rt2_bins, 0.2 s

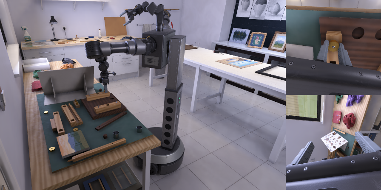R 550 -282 591, 60 62 -50, -1 -63 -78, 110. L 370 362 92, 0 0 -100, -69 73 0, 25. Base. Camera -467 1546 736, 35 -83 -43, -92 -40 1

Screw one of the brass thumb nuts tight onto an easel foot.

0 128 128 128 128 128 128 0 128 128 128 128 128 128 174 128 128 128
